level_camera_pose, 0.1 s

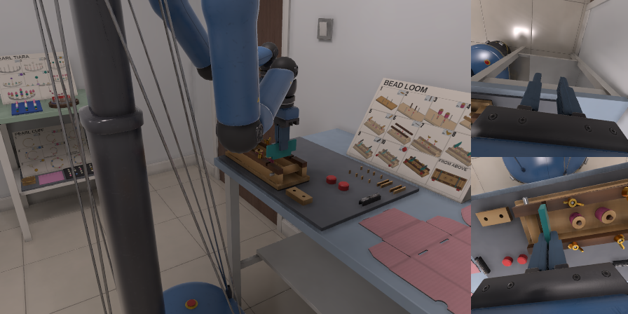R 131 393 1013, 0 100 0, -51 0 86, 7. L 128 395 1468, 0 100 0, 89 0 45, 29. Base. Camera 515, -1 39 92, 100 2 0
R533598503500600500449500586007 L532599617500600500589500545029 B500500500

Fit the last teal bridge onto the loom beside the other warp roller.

R533600503500600500449500586000
